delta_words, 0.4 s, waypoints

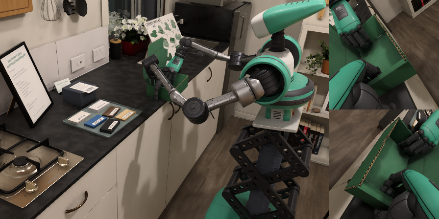R 93 708 1722, -8 97 22, -46 17 -87, 36, tips 15 25 123, 21 75 125, 4 78 125, -12 75 122, -28 75 109. L 10 707 1521, -3 100 -6, -36 -7 -93, 38, tips 15 -15 124, 21 -67 126, 4 -68 126, -12 -68 121, -28 -69 110. Base. Camera 1631, 3 46 89, 100 -6 0

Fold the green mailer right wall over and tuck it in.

R down 4 away 1 tipaway 0 close 22t501511498i500489499m500496500r500498499l501497500 L left 1 down 1 near 1 tipaway 0 close 38t503461489i498522493m501514496r500505499l500506500 B500500500
